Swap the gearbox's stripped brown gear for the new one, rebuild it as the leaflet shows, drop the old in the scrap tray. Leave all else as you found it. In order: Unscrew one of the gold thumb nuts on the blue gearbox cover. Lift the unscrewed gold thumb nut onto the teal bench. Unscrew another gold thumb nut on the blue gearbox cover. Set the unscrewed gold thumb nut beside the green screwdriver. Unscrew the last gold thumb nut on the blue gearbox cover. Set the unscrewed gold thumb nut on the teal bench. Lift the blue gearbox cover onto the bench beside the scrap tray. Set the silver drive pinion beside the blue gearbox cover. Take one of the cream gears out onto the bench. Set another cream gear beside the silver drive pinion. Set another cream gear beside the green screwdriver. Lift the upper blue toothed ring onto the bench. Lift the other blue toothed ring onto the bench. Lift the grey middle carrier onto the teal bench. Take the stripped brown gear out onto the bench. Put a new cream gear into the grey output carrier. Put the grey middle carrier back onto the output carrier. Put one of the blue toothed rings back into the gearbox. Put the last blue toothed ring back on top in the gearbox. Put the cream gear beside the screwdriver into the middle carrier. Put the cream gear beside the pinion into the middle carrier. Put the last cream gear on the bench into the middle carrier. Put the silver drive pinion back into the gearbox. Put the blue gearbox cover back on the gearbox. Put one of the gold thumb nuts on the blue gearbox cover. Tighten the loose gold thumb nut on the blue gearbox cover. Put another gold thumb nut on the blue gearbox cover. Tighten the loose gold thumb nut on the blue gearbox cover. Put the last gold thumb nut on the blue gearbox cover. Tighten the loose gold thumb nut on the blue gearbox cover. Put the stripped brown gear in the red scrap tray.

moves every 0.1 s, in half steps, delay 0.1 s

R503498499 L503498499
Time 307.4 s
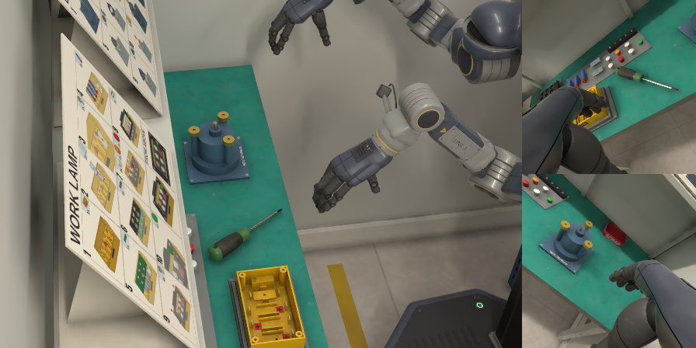C544 R531788648500600500403500474096t515488623i521606624m504606625r487607622l472604602e608789675 L550800546500600500596500526096t515512623i521394624m504394625r487393622l472396602e628803564

hold
Ri501500500r500489501l500498501
Ri502500500m501500500r500458494l502476507
Rm502500500r502436467l506446496 L502500497
Rm502500500r503448447l507438468
Ri501500500r502475456l504461454
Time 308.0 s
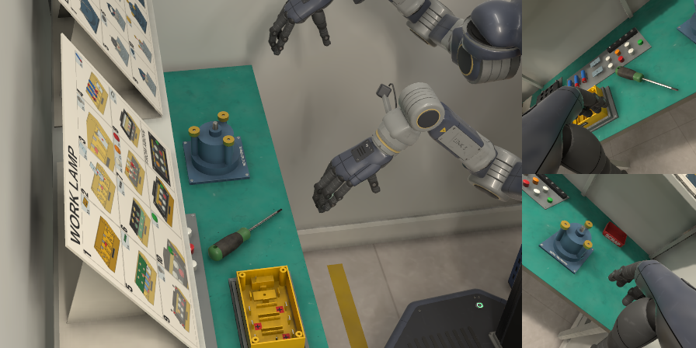C544 R531788649500600500403500474096t515488623i523605624m505606625r488564615l474578609e608789675 L550800546500600500596500526096t515512623i521394624m504394625r487393622l472396602e628803564

Rl502488462
hold
Rr500501495l501500494
Rr500500498l500500498 L503496499
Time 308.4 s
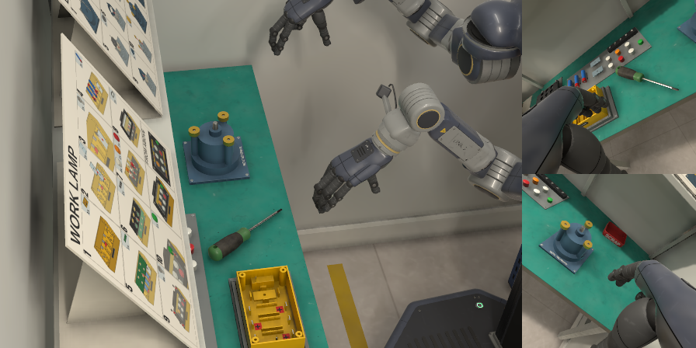C544 R531788649500600500403500474096t515488623i524605624m506606625r490539571l479539562e608789675 L550800546500600500596500526096t515512623i521394624m504394625r487393622l472396602e628803564

R502500497r500500498e502500497 L503492499e500492500
Rr500500498e505498496 L503486499e500486500
Rr500500498e509496494 L503480499e500480500
R503500499e510494492 L501472498e500474500
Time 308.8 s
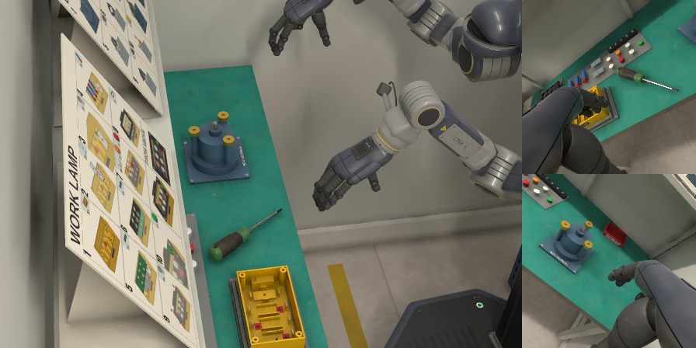C544 R531788648500600500403500474096t515488623i524605624m506606625r490539568l478539560e609789675 L550798546500600500596500526096t515512623i521394624m504394625r487393622l472396602e628801564

Rr500501499e511492491 L501468498e500468500
Re514492490 L504464498e500466500
Re515490488 L504462498e500462500
Re514490486 L501458498e500460500
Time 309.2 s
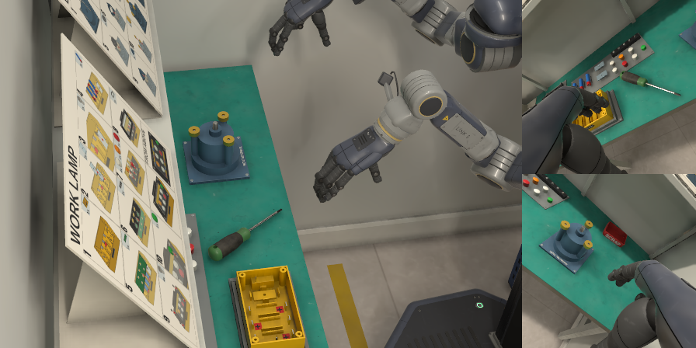C544 R531788648500600500403500474096t515488623i524605624m506606625r490540566l478539560e611787673 L550792546500600500596500526096t515512623i521394624m504394625r487393622l472396602e628795564

Re514488486 L503458499e500458500
Re514488486 L503460499e500460500
Re514486486 L503462499e500462500
Re514486486 L502464497e500464500
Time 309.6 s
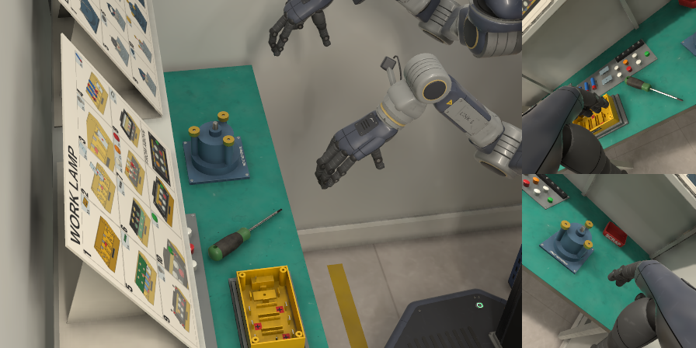C544 R531788648500600500403500474096t515488623i524605624m506606625r490540566l478539560e614784670 L550783546500600500596500526096t515512623i521394624m504394625r487393622l472396602e628786564

R504498498e512488486 L502468497e500468500
Re509490489 L503472499e500474500
Re506492492 L503478499e500480500
R501496498 L503484499e500484500
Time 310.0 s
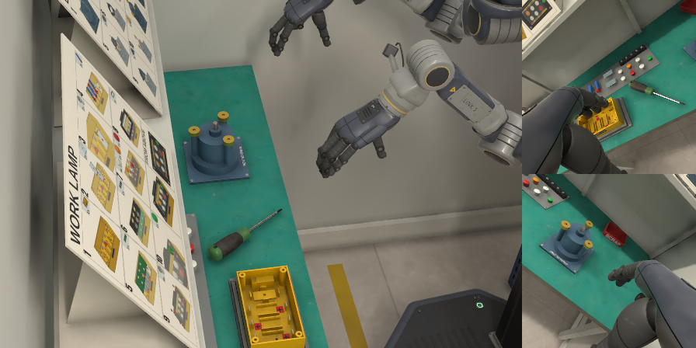C544 R531788648500600500403500474096t515488623i524605624m506606625r490540566l478539560e617782668 L550776546500600500596500526096t515512623i521394624m504394625r487393622l472396602e628779564

hold
L502496497
L502498497
hold
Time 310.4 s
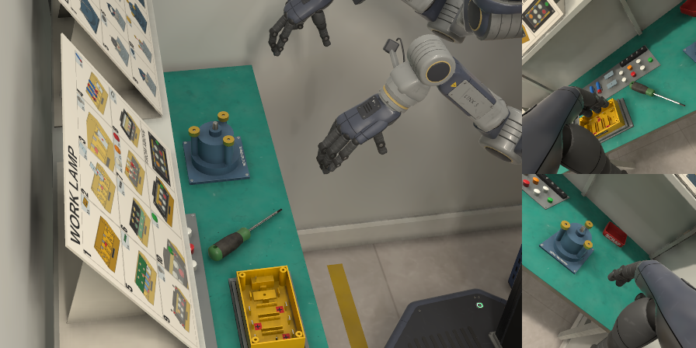C544 R531788648500600500403500474096t515488623i524605624m506606625r490540566l478539560e617781667 L550774546500600500596500526096t515512623i521394624m504394625r487393622l472396602e628777564

hold
R504500486500502500500t500505501i500492501m500495500 L507504486
R505506467500504500500t500512501i500485501m500488500 L511510469
R506512444502506501500i500486501m500488500 L515516452
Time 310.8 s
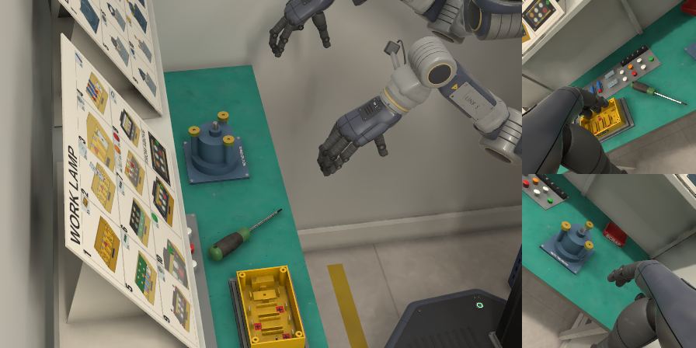C544 R531788647500600500403500475096t515489623i524603625m506605625r490540566l478539560e617781667 L550774545500600500596500526096t515512623i521394624m504394625r487393622l472396602e628777564

R505518427502510501500t500513500i500489500m500488500 L517520442
R507522413500512500500t500513500i500489500m500488500 L518520437
R507524406500512500500t500514500i500489500m500488500e482522476 L517520439
R508526405500514500500t500513500i500489500m500488500e477520477 L517522442
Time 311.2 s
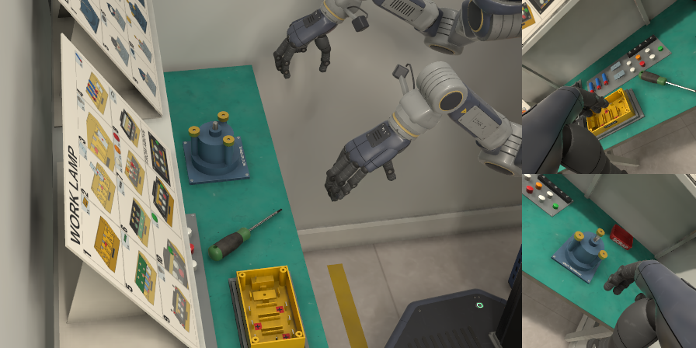C544 R532793630500600500402500482064t515507624i524584626m506587625r490540566l478539560e615786662 L554779532500600500596500526096t515512623i521394624m504394625r487393622l472396602e627782560

R508526405500514500500t500512500i500488500m500488500e469522475 L518522440
R508524405500512500500t500510500i500495500m500488500e461520469 L519522438
R508524405500512500500t500507500i500494500m500495500e457518467 L518520440
R507522413500512500500t500502500m500496500e457514467 L517522439e491512484
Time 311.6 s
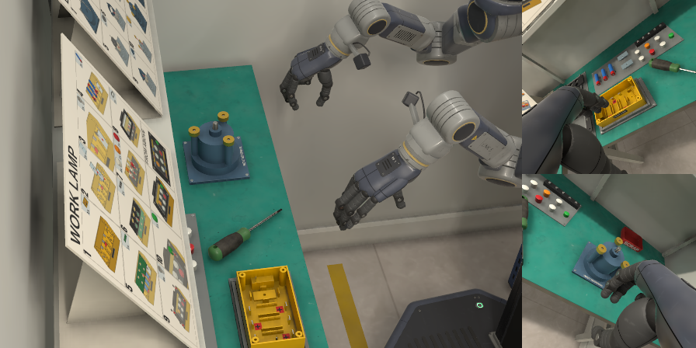C544 R533799610500600500400500492037t515521624i524573626m506573625r490540566l478539560e609791656 L557784519500600500596500526096t515512623i521394624m504394625r487393622l472396602e626786556

R507520425499510502500t500498500i500498500m500499500e459512471 L518522440e491512484
R505514446500508500500t500507499i500495499m500494499r500500499l501500499e469508477 L518520440e489512481
R504508464500504500500t500502500i500500499m500499500r500500501l501500500e478504483 L518520440e486512478
R504504483t500508499i500496499m500496499r500500499l500500499 L518522440
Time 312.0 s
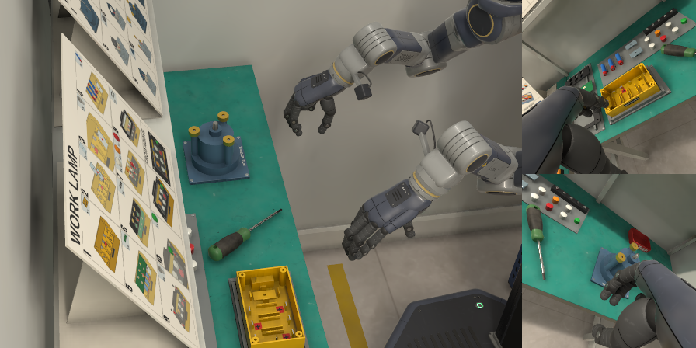C544 R534803595500600500400500499029t515524624i524568625m506569625r490540566l479539559e600793650 L561789506500600500596500526096t515512623i521394624m504394625r487393622l472396602e624789552

R503500495t500498500i500502500m500502500r500500501l500500501 L518522440
L518522440
R501498498 L518522440
L518522440
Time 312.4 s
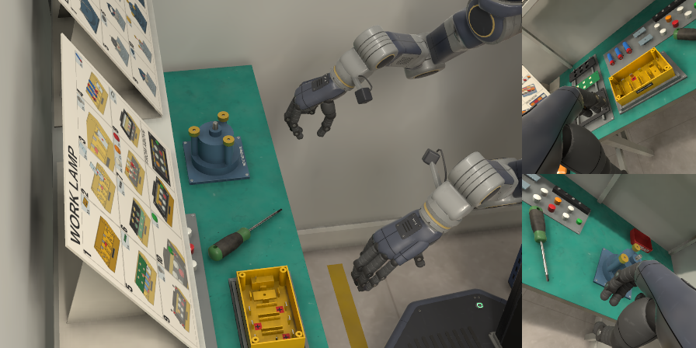C544 R534803594500600500400500500029t515525624i524569625m506569625r490540566l479539560e599794649 L564793495500600500597500526096t515512623i521394624m504394625r487393622l472396602e621792546

L517522439e478504476
R503498499 L517522439
Rl500500499 L517520442
L515516452
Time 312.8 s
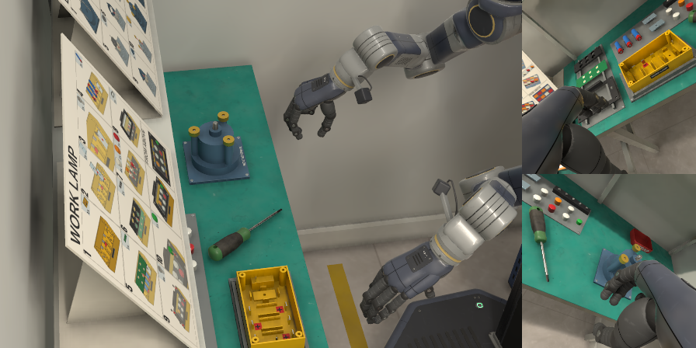C544 R534803594500600500400500499031t515524624i524569625m506570625r490540566l479539560e599794649 L567799480500600500596500526096t515512623i521394624m504394625r487393622l472396602e617793540

L512512467
L507506483
hold
hold
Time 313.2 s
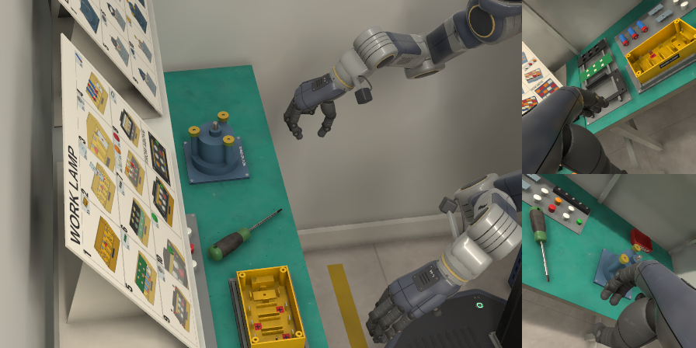C544 R534803594500600500400500499031t515524624i524569625m506570625r490540566l478539559e599794649 L569801474500600500596500526096t515512623i521394624m504394625r487393622l472396602e614794536

hold
L503500499
hold
R504498498
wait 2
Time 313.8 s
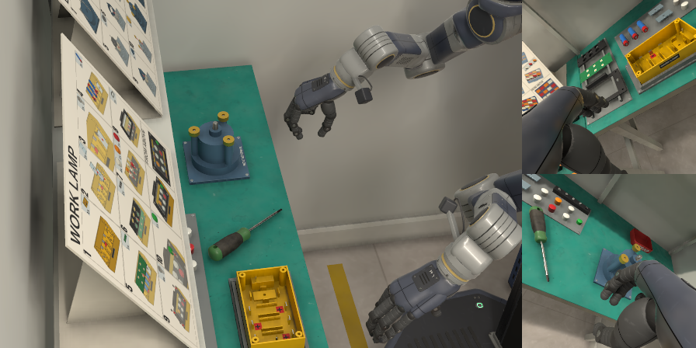C544 R534803594500600500400500499031t515524624i524569625m506570625r490540566l478539559e599794649 L569801474500600500596500526096t515512623i521394624m504394625r487393622l472396602e614794536

R503498499
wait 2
B505494500
B514485500
B524475500
B532466500
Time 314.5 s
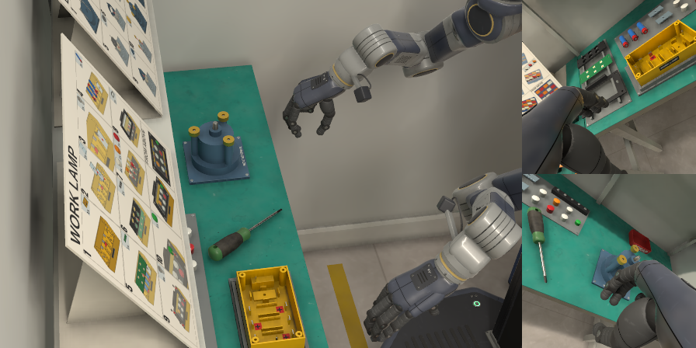C544 R533802595499600500400499499031t515524624i524569625m506570625r490540566l478539559e596794651 L567801475500600500596500526096t515512623i521394624m504394625r487393622l472396602e611794538

B538459500
L498498503500500500500 B540456501
B540456501
B538459500
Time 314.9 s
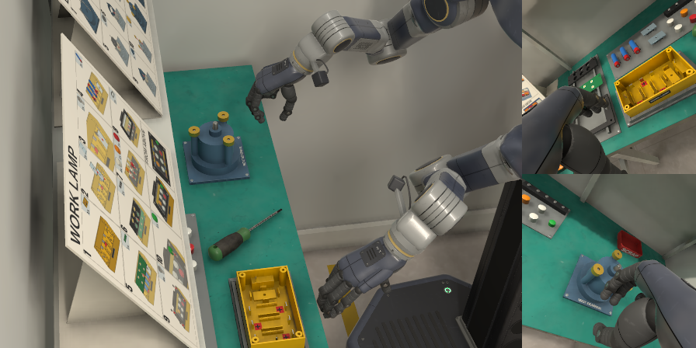C544 R511803608500600500400500499031t515524624i524569625m506570625r490540566l478539559e576794663 L546801488500600500596500526096t515512623i521394624m504394625r487393622l472396602e592794550

B533465500
B526472500
B517482500
B508492500
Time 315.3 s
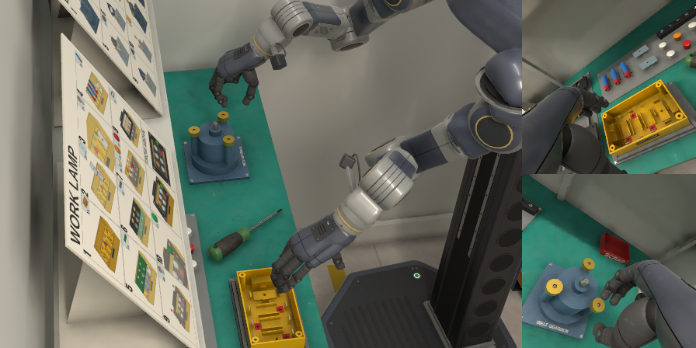C544 R493803620500600500400500499031t515524624i524569625m506570625r490540566l478539559e558794674 L528801500500600500596500527096t515512623i521394624m504394625r487393622l472396602e573794561

hold
hold
hold
hold
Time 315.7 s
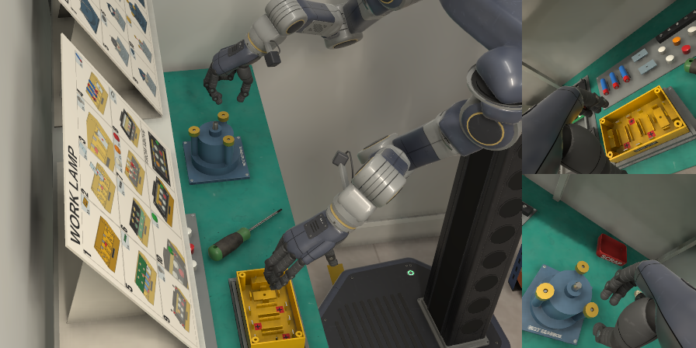C544 R491803620500600500400500499031t515524624i524569625m506570625r490540566l478539559e555794675 L526801501500600500596500527096t515512623i521394624m504394625r487393622l472396602e571794562

hold
hold
hold
hold
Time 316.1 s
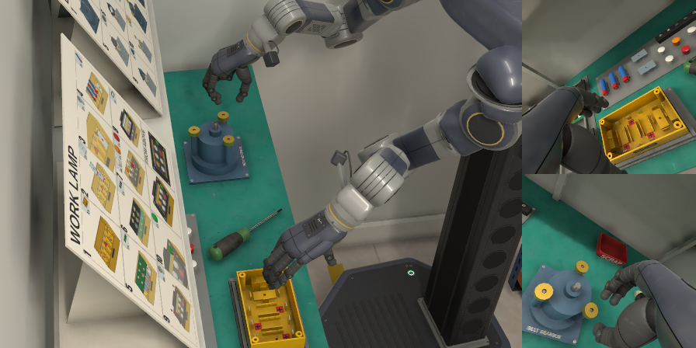C544 R491803621500600500400500499031t515524624i524569625m506570625r490540566l478539559e556794675 L526801501500600500596500526096t515512623i521394624m504394625r487393622l472396602e571794563

R494506498
R484516499
R481518499
R484514499
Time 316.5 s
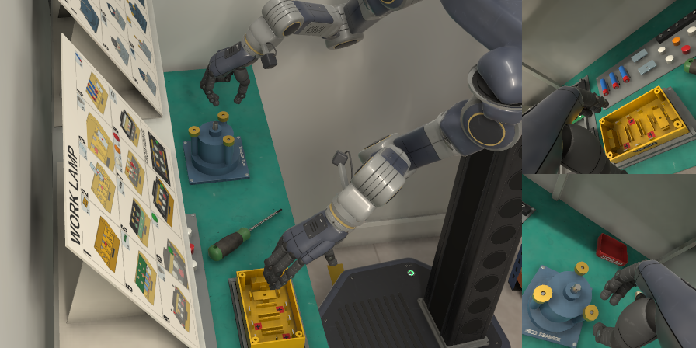C544 R489805621500600500400500499031t515524624i524569625m506570625r490540566l478539559e556794675 L526801501500600500596500527096t515512623i521394624m504394625r487393622l472396602e571794563

R493508500
hold
hold
hold
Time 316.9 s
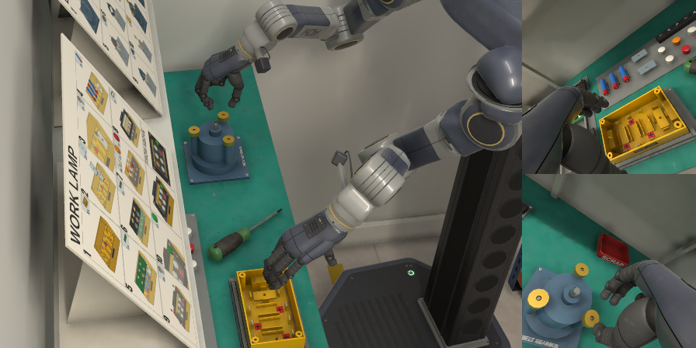C544 R487807621500600500400500499031t515524624i524569625m506570625r490540566l478539559e556794675 L526801501500600500596500527096t515512623i521394624m504394625r487393622l472396602e571794563

R501520498500502500500
R501542498
R503542499
R503530499
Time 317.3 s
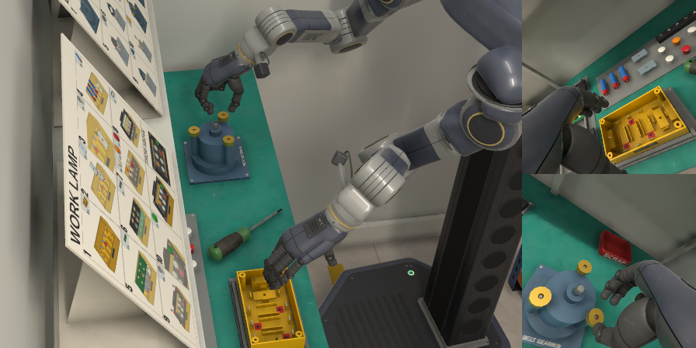C544 R487812621500600500400500500031t515524624i524569625m506570625r490540566l478539559e559796674 L526801501500600500596500527096t515512623i521394624m504394625r487393622l472396602e571794563

R503516499
hold
hold
Rt500499500i500497500m500496500e496494507
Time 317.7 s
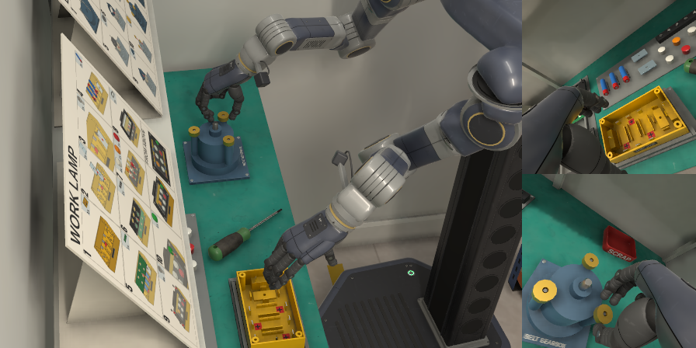C544 R487816621500600500400500500032t515523624i524569625m506570625r490540566l478539559e562798673 L526801501500600500596500527096t515512623i521394624m504394625r487393622l472396602e571794563

R500500500500498500500
R500500500500494500500i500496500m500496500
R502500501500486500500i500496500m500496500
R503500499500454500500m500496500
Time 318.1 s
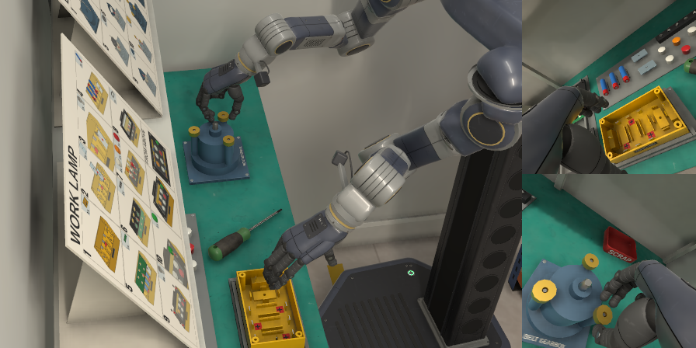C544 R487816621500600500400500498030t515522624i524567625m506566625r490540566l478539559e562797674 L526801501500600500596500527096t515512623i521394624m504394625r487393622l472396602e571794563

R503500499500418500500i500496500
R504502501500398500500t500508499i500498500m500498499r500500499
R504502501500392500500t501510499i500498500m500498499r500500498l501500499
R503502499498392499500t501510499i500498500m500497499r500500497l501500498
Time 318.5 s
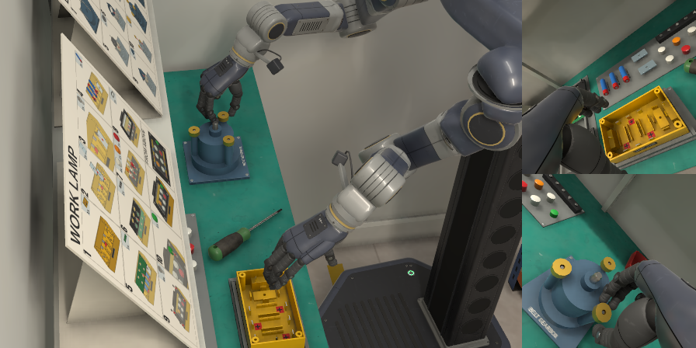C544 R487816621500600501415500448024t515523624i523562625m506563625r490540566l478539559e563789684 L526801501500600500596500527096t515512623i521394624m504394625r487393622l472396602e571794563

R503500499498394499500t501508499i499496499m500496499
R504500498500392500500t500507498i499492498m500496499r500501498l500501498
R503500499500394500500t500508498i499490497m500496499r500501498
R504500501498430499500t500508498i499488497m500495499
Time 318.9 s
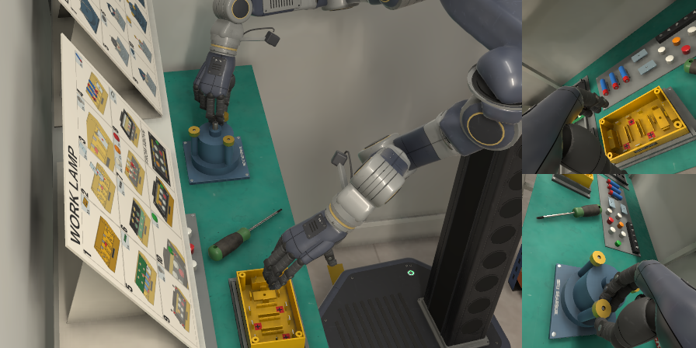C544 R487816621500600500468500405016t516531623i523565625m506559624r490540564l479539557e552777690 L526801501500600500596500527096t515512623i521394624m504394625r487393622l472396602e571794563

R504500501498472499500t500509498i499486496r500500498l500500499
Rt500510497i498485496
Rt501512496i498485495m500497499r500500498l500500498
R505500503503500499500i498488497m500496499
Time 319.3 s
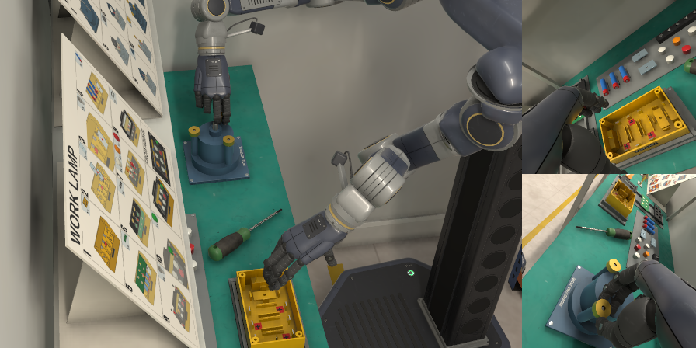C544 R486816620500600499509499400013t515532623i525564626m506556623r490541561l478540556e544775688 L526801501500600500596500527096t515512623i521394624m504394625r487393622l472396602e571794563

R505500503503502499500t501505499i499495499m500498500l501500500
R505500503503508499500t501499500i500501500m500501500r500500501l500500501
R505502503503536499500t501498500i500502499m500502499
R506502502503572499500t501496500i500502499m500503499e558524514
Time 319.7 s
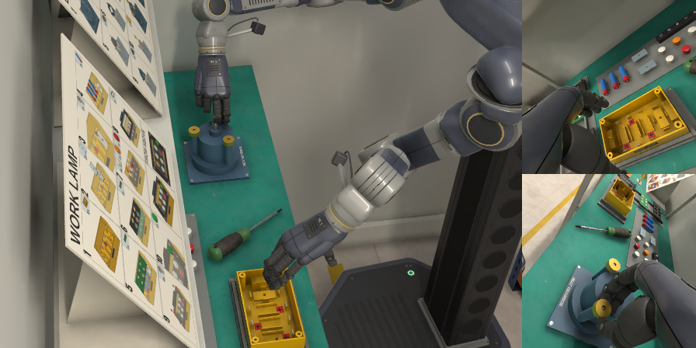C544 R486816620500600499506499400014t514532623i525565626m506557624r490541561l479540555e545775688 L526801501500600500596500527096t515512623i521394624m504394625r487393622l472396602e571794563

R504502501502596501500t500495500i500503500m500503500
R503502499500604500500t500493501i499504500m500509501r500500502l500500501
R501502498500606500500t500496501m500510501l500500502
R499502497502606501500i499504500r500499503
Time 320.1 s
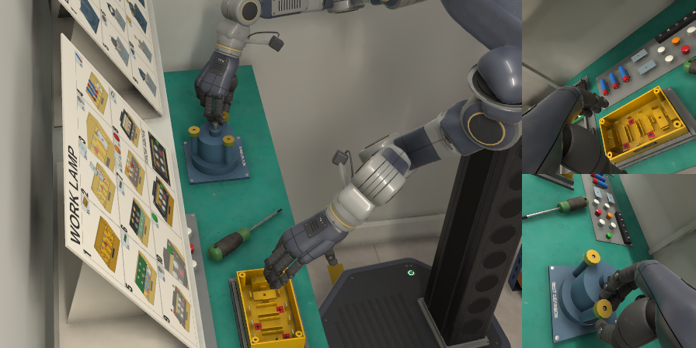C544 R487816621500600500445500416023t514527623i525567625m506562624r490541562l478540556e559781690 L526801501500600500596500526096t515512623i521394624m504394625r487393622l472396602e571794563

R498500496502608501500i499503501m500503501r500500502
R498500499502610501500r500500502l501500501
R500500500502586501500r500500502
R502500501502544501500
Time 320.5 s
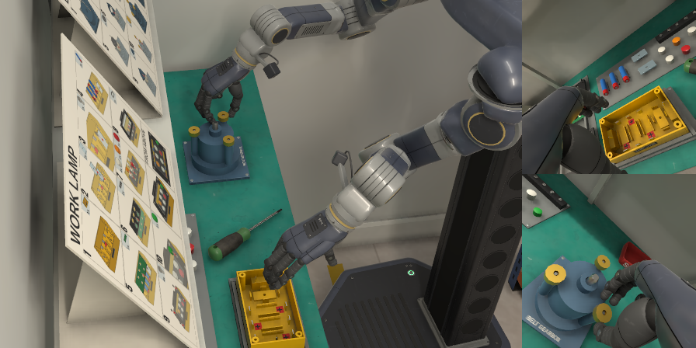C544 R487816621500600500404500471030t514524624i524569625m506570625r490540565l478540558e563793679 L526801501500600500596500527096t515512623i521394624m504394625r487393622l472396602e571794563

Rl500499501
Rt502501500
hold
Rt501500500i500494500m500495500
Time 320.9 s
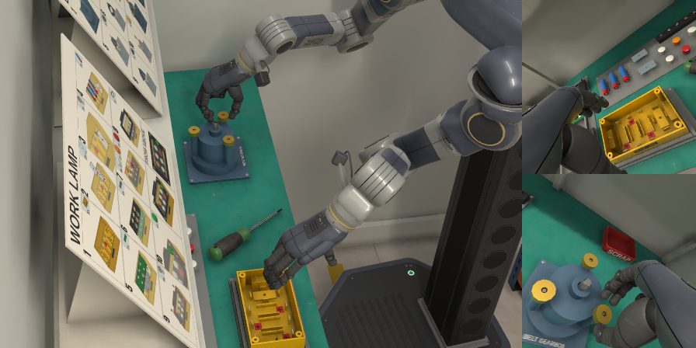C544 R487816621500600500400500500031t514523624i523570626m506569625r490540566l478539559e561796675 L526801501500600500596500527096t515512623i521394624m504394625r487393622l472396602e571794563

R501500503
R501502506500496500500i500493500m500495500l501500501e501494510
R502502504500492500500t501506499i500497499m500498499
R502502501501472498500t502523494i499490497m500492496r500500498l500500499
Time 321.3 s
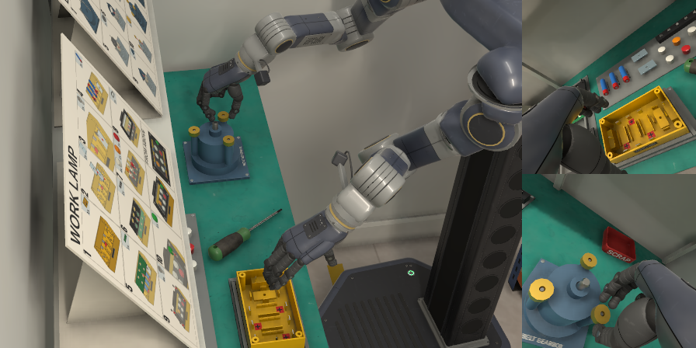C544 R486816622499600500400499498027t515523624i524565626m506564625r490540566l479539559e562795676 L526801501500600500596500527096t515512623i521394624m504394625r487393622l472396602e571794563

R501502498501436498500t504540483i497482492m499483491r500500497l500500497
R500502500500408500500t507550472i497477489m499479488l501500497
R497502501498398499500t507544476i497480491m499486493r500500497l501501497 L500500500
R495500497498396499500t507541477i495475489m500494498r500500497
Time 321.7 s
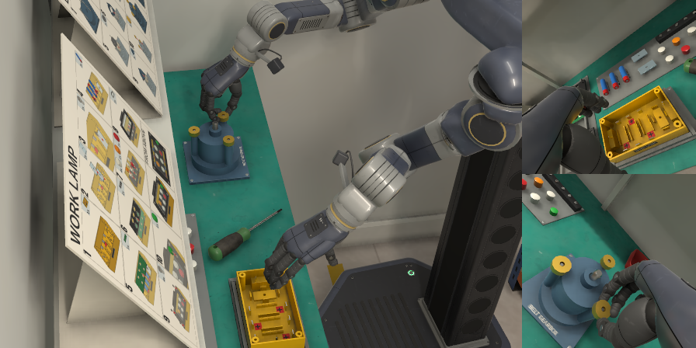C544 R487816621500600501410501457009t514532623i524562624m505550618r490540564l479539557e563789685 L526801501500600500596500527096t515512623i521394624m504394625r487393622l472396602e571794563

R496502495500394500500t509532484i493478492m500499502l500500498
R495502497499394502500t509525489i495480493m501502503r500500497l500500498
R498502496500392500500t508517494i493484495m501504503l500500498
R501500496500406500500t507509497i494487496m501507504r500500497l500501498
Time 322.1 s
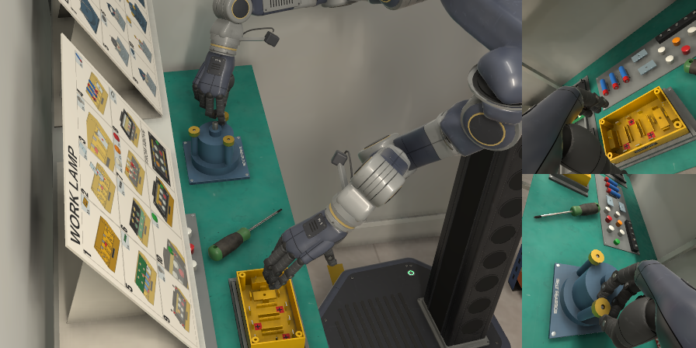C544 R486816621500600500475500403005t513536622i527565625m505547618r490540560l479540554e553777691 L526801501500600500596500527096t515512623i521394624m504394625r487393622l472396602e571794563

R501500496500446500500t506503499i496489497m501510505r500501497l500501498
Rt504501500i498491498m501510505l500501498
Rt502500500i498493498m500508503
R503500502500500500500t500500501r499502499l500501499
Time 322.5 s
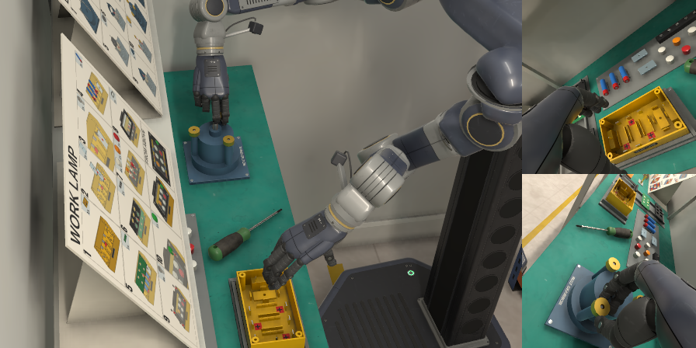C544 R486816620500600500509500400014t517532623i524566626m506556623r491541557l479541552e543773688 L526801501500600500596500527096t515512623i521394624m504394625r487393622l472396602e571794563

Rt500502500i498490498m500502501
Rt500507498i498487496m500498499
Rt501508497m500497498l500500501
R502502501502504501500t500503499i500496498m500499499e501494503
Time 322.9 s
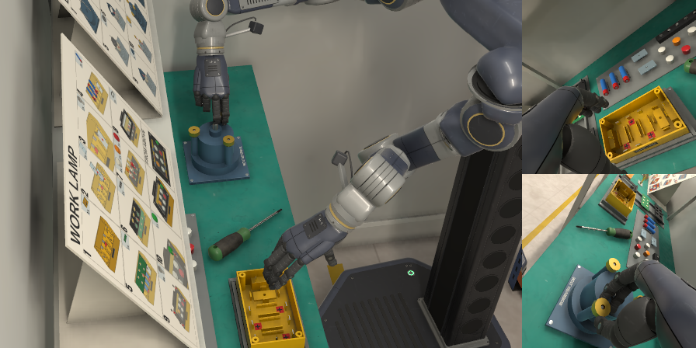C544 R486816620500600499509499400014t517532623i523565626m506557623r490542556l478542551e543773688 L526801501500600500596500527096t515512623i521394624m504394625r487393622l472396602e571794563

R502502501502512501500t500499500i500502500m500502501r500499500l500499500
R501502503502544501500t500497500i500503500m500505501l500500499
R502502501502578501500t500496500i500504500m500506501
R502502501502596501500t501495500i499505500m500506500e567526515
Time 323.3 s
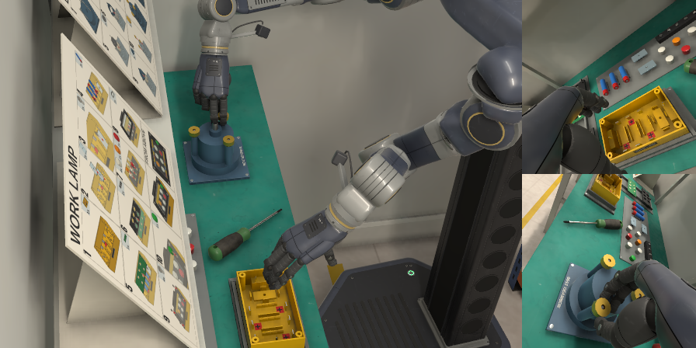C544 R486816621500600500494500400016t517531623i524567625m506558623r490542557l478541551e547774690 L526801501500600500596500527096t515512623i521394624m504394625r487393622l472396602e571794563

R503502499500600500500
R502502497500602500500i500505501l501500500
R501502496502602501500i500505501
R501500496502604501500
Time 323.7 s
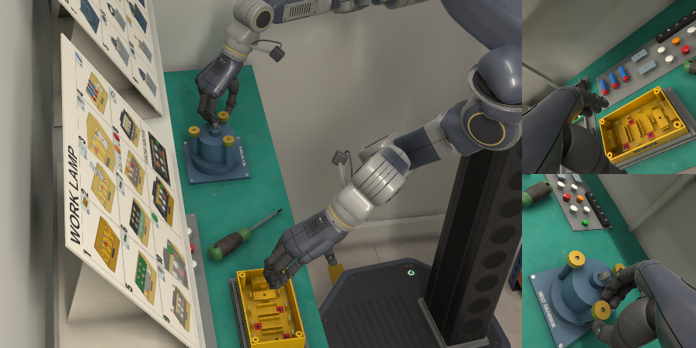C544 R486816621501600500429501430025t517526623i523569625m506564623r490541556l478542551e560780691 L526801501500600500596500527096t515512623i521394624m504394625r487393622l472396602e571794563

R499500497502608501500i500505501
R501500498501586503500t501502500i500504501
R501500498501544503500t501504500i500504501
Rt502505500
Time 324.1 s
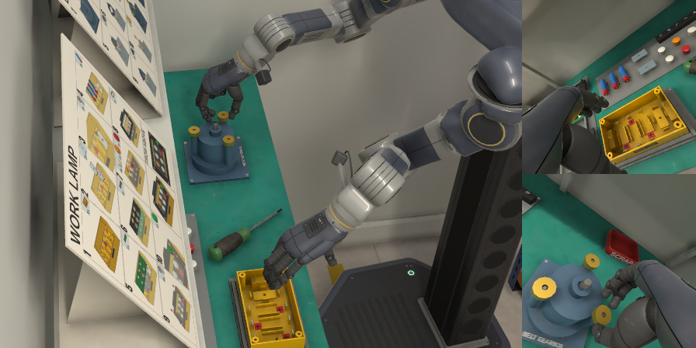C544 R486816621500600500400500494030t516523624i523572625m506564623r490541556l478542551e560792679 L526801501500600500596500527096t515512623i521394624m504394625r487393622l472396602e571794563

Rt503506500i500497500
Ri500495500
Rt503507499e504510486
Re514530464
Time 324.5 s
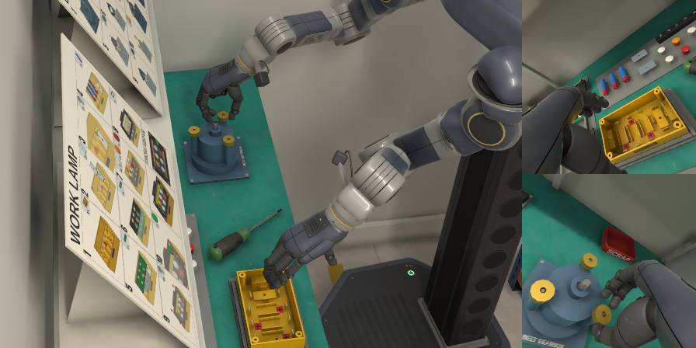C544 R486816621500600500400500500029t516523625i523571626m506564623r490541556l478542551e559793678 L526801501500600500596500527096t515512623i521394624m504394625r487393622l472396602e571794563

Rt503508499e524542446
Rt503508498e524542439
R499500497500500500500t504508498e523538436
Rt504509498e520532437
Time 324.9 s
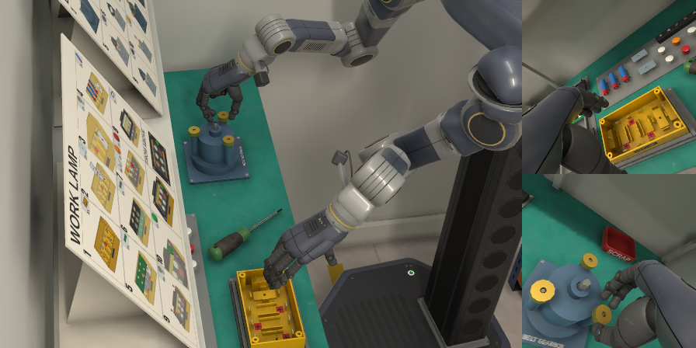C544 R486816621500600500400500500028t516524624i523570626m506564623r490541556l478542551e564801669 L526801501500600500596500527096t515512623i521394624m504394625r487393622l472396602e571794563

Re520526441
Rt504510498e512518460
hold
hold
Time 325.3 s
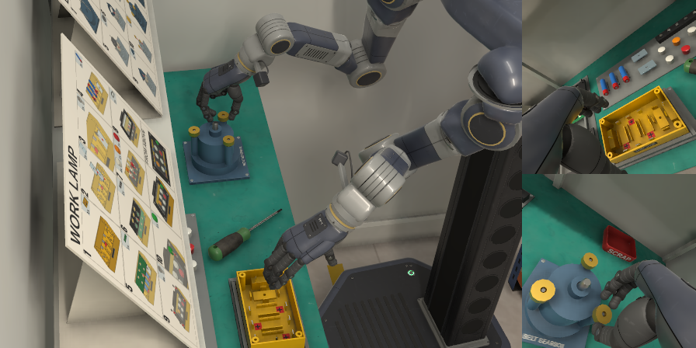C544 R486816621500600500400500500028t517524624i523570626m506564623r490541556l478542551e568806657 L526801501500600500596500527096t515512623i521394624m504394625r487393622l472396602e571794563

Rt504510498
Rt503511498
hold
R499500497499498502500t503512497
R499500497499494502500
R498498496500476500500
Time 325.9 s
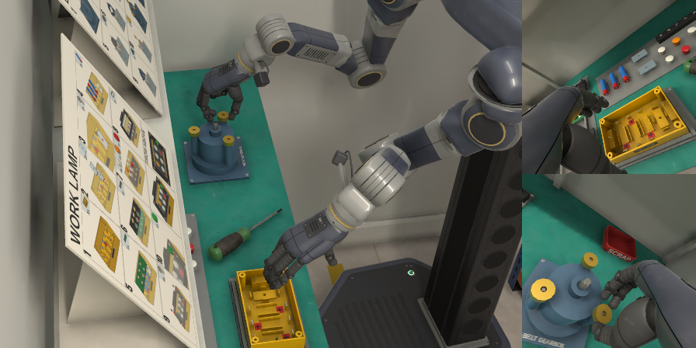C544 R487816621500600500400500499027t517525624i523570626m506564623r490541556l478542551e569807657 L526801501500600500596500527096t515512623i521394624m504394625r487393622l472396602e571794563

R498498496500454500500i500499499
R501500496499426502500t502512497
R503500492497404501500t500512497i502498499
R502498501497422501500t499511497i502497499e480468559
